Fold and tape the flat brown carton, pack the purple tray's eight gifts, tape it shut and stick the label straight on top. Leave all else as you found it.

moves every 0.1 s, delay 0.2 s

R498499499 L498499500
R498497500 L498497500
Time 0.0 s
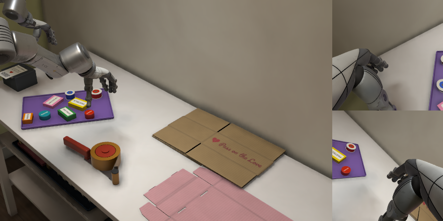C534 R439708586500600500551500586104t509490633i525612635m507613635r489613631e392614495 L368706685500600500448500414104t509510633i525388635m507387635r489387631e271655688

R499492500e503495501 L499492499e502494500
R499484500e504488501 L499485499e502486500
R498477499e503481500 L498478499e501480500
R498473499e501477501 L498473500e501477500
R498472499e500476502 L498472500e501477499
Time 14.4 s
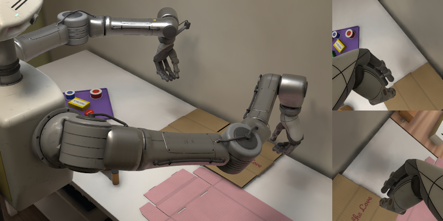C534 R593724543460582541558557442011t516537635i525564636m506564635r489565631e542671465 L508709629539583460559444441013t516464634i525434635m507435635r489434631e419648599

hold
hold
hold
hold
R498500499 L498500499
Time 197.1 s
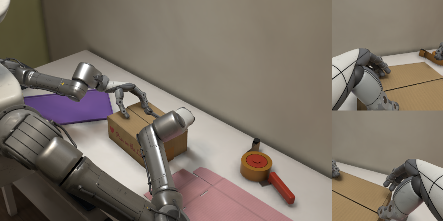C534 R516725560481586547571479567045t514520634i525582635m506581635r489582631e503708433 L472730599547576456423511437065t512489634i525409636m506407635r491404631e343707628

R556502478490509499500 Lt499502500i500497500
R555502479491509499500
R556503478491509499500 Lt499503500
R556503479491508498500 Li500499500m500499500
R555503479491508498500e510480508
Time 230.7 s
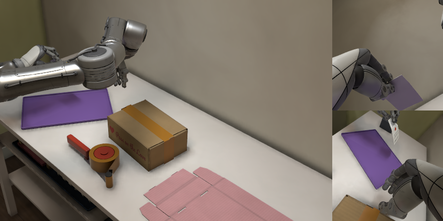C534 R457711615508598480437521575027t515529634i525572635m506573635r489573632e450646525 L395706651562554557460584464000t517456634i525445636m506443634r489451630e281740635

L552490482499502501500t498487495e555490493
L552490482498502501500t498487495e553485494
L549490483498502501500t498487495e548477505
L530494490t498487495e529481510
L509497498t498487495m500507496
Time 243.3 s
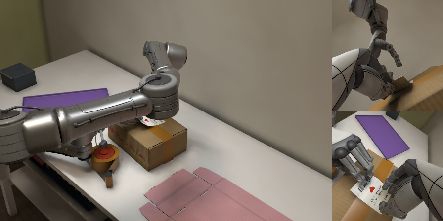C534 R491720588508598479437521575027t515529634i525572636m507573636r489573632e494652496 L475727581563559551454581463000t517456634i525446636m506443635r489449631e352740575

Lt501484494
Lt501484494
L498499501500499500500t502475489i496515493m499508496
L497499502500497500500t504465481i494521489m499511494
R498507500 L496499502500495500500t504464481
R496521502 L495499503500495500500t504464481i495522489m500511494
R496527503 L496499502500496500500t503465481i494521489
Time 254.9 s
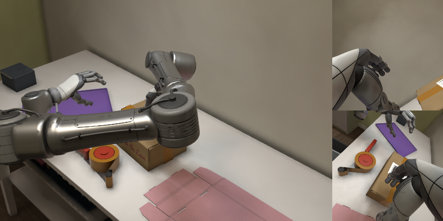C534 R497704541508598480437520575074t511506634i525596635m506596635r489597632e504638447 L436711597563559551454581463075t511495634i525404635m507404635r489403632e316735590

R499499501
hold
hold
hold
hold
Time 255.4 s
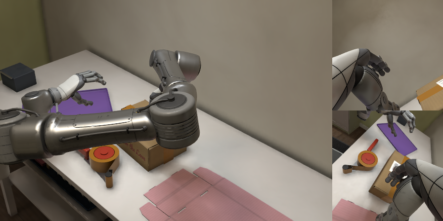C534 R498703540508598480437521575075t511505634i525597635m506596635r489597632e504637447 L436711598563559551454581463075t511495634i525404635m507404635r489403632e316735590

hold
hold
hold
hold
hold
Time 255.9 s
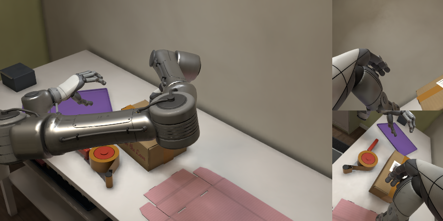C534 R498703540508598479437521575075t511505634i525597635m506596635r489597632e504637447 L436711598563559551454581463075t511495634i525404635m507404635r489403632e316735590

hold
hold
hold
hold
hold
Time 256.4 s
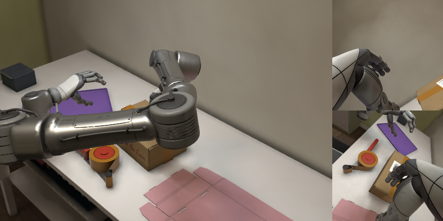C534 R498703540508598480437521575075t511505634i525597635m506596635r489597632e504637447 L436711598563559551454581463075t511495634i525404635m507404635r489403632e316735590

done
